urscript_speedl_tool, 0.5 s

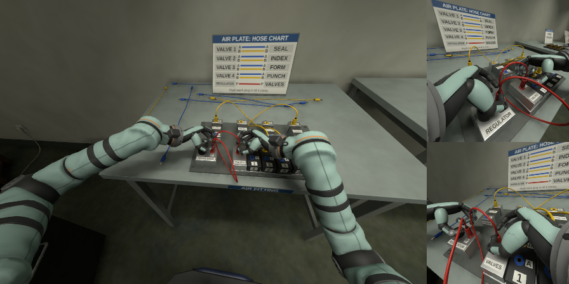R 65 346 308, -82 58 2, 4 1 100, 8, tips 16 24 90, 16 51 92, 5 38 53. L -9 348 314, 73 62 -28, -37 2 -93, 8, tips 14 -25 91, 15 -54 91, 5 -37 61. Base. Head 9 33. Camera 421, -2 72 69, 100 3 0

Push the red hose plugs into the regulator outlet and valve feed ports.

speedl(in_tool([0.002, 0.000, -0.001, 0.00, -0.02, 0.00]), a=5) # right
rq_move(233) # right
set_thumb([-0.002, 0.002, 0.000]) # right
set_index([0.000, 0.000, 0.000]) # right
set_middle([0.000, -0.002, 0.014]) # right
speedl(in_tool([0.002, 0.000, -0.002, 0.00, 0.00, 0.00]), a=5) # left
rq_move(235) # left
set_thumb([0.002, -0.002, 0.000]) # left
set_index([0.001, 0.002, 0.000]) # left
set_middle([0.000, 0.000, 0.002]) # left
set_base([0.000, 0.000, 0.000])
set_head([0.00, 0.00])
